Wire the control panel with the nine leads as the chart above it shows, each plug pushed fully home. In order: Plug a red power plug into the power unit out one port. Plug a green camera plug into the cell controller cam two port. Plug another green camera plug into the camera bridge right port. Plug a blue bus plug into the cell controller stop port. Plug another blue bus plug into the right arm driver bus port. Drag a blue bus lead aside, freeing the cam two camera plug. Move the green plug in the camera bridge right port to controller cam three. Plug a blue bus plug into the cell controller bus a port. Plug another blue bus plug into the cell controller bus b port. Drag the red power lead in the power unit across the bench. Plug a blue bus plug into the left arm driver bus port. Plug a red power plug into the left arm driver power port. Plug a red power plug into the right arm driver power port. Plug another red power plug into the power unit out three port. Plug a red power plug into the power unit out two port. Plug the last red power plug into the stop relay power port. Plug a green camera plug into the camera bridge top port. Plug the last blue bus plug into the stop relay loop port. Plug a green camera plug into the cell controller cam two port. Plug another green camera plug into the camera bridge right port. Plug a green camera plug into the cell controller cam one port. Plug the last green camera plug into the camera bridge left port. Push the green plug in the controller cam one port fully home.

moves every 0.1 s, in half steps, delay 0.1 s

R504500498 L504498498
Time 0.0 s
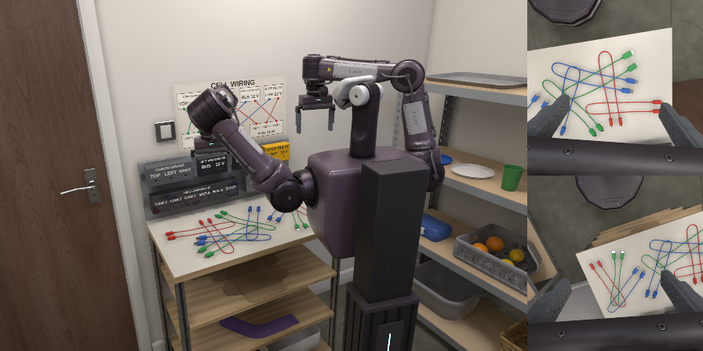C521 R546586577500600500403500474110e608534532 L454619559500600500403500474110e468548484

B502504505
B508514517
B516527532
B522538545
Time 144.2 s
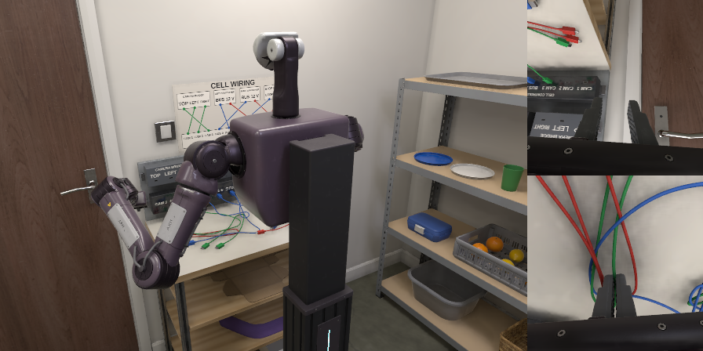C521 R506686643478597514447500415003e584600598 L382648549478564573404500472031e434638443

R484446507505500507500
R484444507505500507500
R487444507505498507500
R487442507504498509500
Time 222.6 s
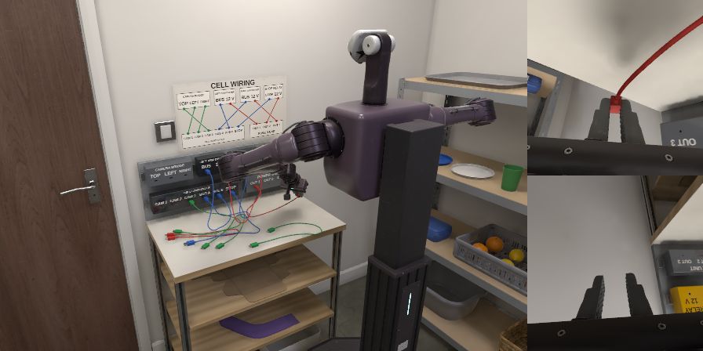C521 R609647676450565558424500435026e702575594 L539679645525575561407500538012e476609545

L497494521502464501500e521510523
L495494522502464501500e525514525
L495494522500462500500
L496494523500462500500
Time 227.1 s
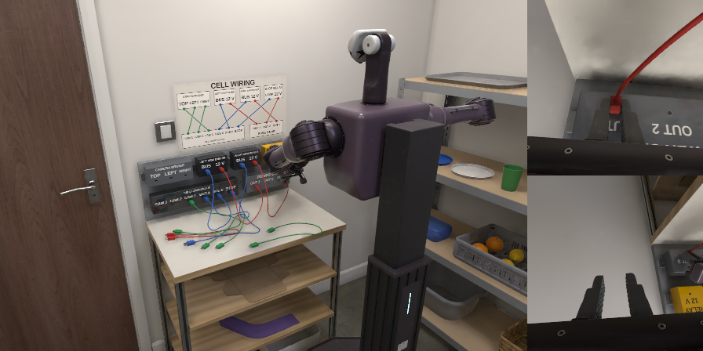C521 R609647676450565558424500435026e701575594 L522679687467575558413499451012e513611574

hold
hold
hold
hold
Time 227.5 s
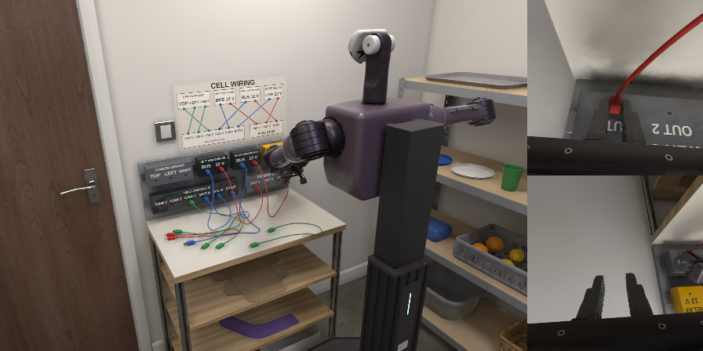C521 R609647676450565558424500435026e702575594 L522679686467575558413499451026e513612574

L497498496
L498496495
L504488484e490496501
L511478472
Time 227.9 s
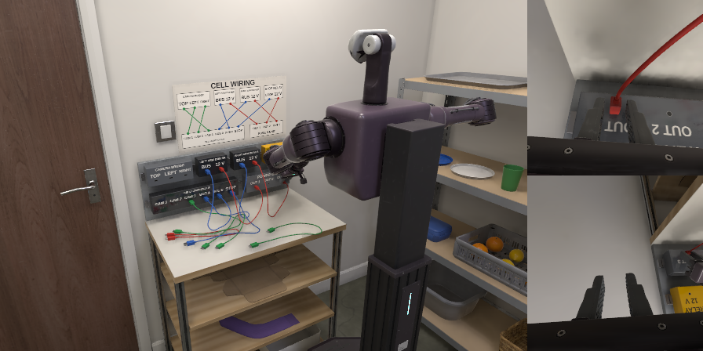C521 R609647676450565558424500435026e702575594 L522679686467575558413499451026e511611573

L523470455
L532470438
L537470425
L538472416498498499500
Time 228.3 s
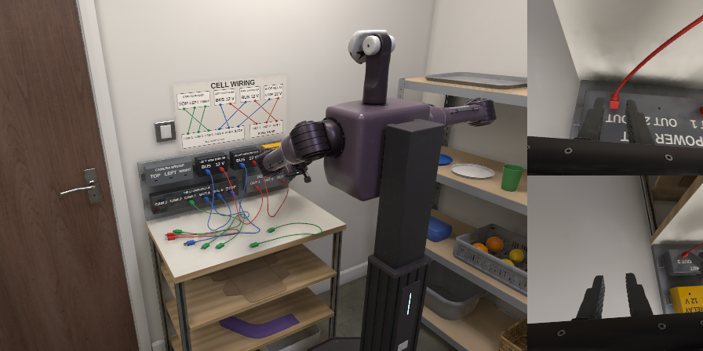C521 R609647676450565558424500434026e702575594 L528673675467575558413500452026e503616567

L531472407497496498500e484538459
L520472403497494498500e494546453
L503472401497490498500
L487470399495486497500
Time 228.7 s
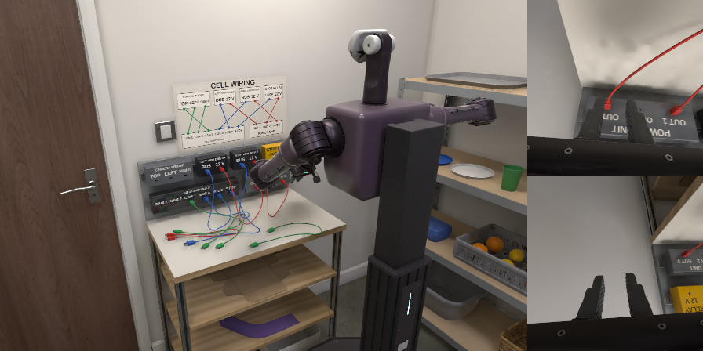C521 R609647676450564558424500434026e702575594 L534667656467576556414500449026e500627555

L479468399493484496500
L474470399493482496500
L464474400493482496500
L454478406495480497500
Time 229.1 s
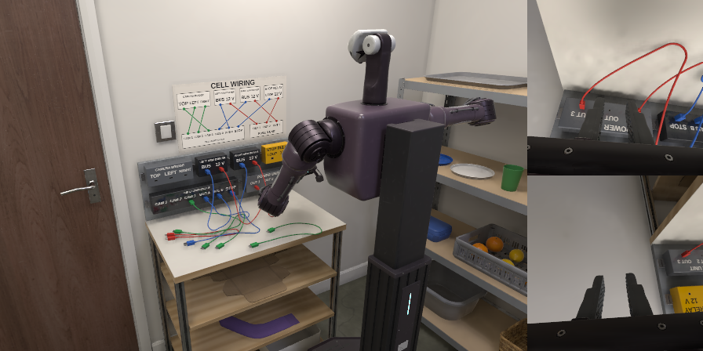C521 R609647676450565558424500434026e701575594 L530660634464579549421501439026e513644536

L437486417495478497500e542532432
L424492428497476498500e528522442
L413498433496476500500e513514448
L406500439496476500500e504508452
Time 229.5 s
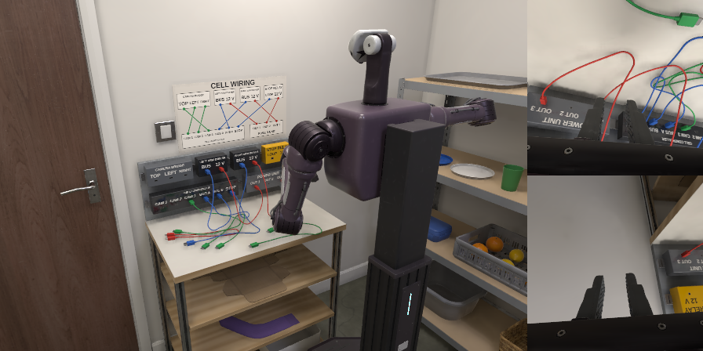C521 R609647676450565558424500434026e701575594 L516657617458581540431501427026e520650522

L405500440498476499500e501504457
L405500440500474500500e502504460
L405500440498474499500e501502466
L407500441498476499500e502500471
